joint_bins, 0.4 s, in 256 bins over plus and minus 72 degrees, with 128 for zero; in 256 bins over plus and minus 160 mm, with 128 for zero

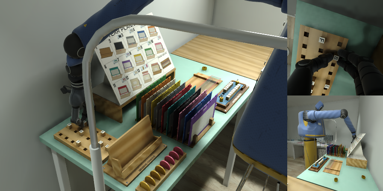R joints 95 -6 -125 74 -56 14 -116, 797 187 44, 0 1 -100, 31 -95 -1, 10, tips 0 -17 176, 15 16 178, -15 16 178. Torso joints 814. Base. Camera -74 765 856, 56 -61 -56, -74 -67 0

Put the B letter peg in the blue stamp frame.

131 132 134 135 123 126 143 0 128 130 127 128 126 128 128 126 127 128 128 128 128
